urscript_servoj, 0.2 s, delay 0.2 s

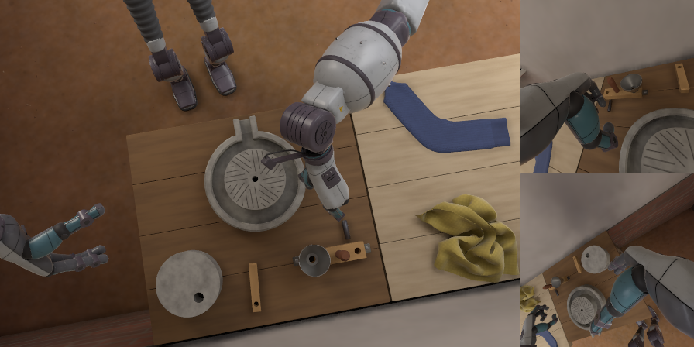R joints 62 55 -10 112 83 -97 106, 670 -301 1099, 1 87 -50, 47 -44 -76, 119, tips 21 -14 152, 30 130 154, 6 130 154. L joints 87 45 -68 111 34 -86 79, 756 156 905, 4 -5 -100, -95 -30 -2, 26, tips 24 -25 134, 25 -87 135, 8 -55 93. Torso joints 446. Camera 784 -5 1881, -13 5 -99, 38 93 0
servoj([1.0767, 0.9519, -0.1801, 1.9528, 1.4541, -1.7004, 1.8543]) # right
rq_move(0) # right
set_thumb([0.021, -0.014, 0.152]) # right
set_index([0.030, 0.130, 0.154]) # right
set_middle([0.006, 0.130, 0.154]) # right
servoj([1.5129, 0.7783, -1.1914, 1.9460, 0.5888, -1.5053, 1.3763]) # left
rq_move(199) # left
set_thumb([0.024, -0.025, 0.134]) # left
set_index([0.025, -0.087, 0.135]) # left
set_middle([0.008, -0.055, 0.093]) # left
set_torso([0.446])

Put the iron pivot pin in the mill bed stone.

set_middle([0.006, 0.130, 0.155]) # right
servoj([1.4781, 0.7086, -1.1687, 1.8494, 0.4932, -1.6444, 1.5914]) # left
rq_move(209) # left
set_thumb([0.024, -0.025, 0.133]) # left
set_index([0.026, -0.083, 0.135]) # left
set_middle([0.008, -0.054, 0.093]) # left
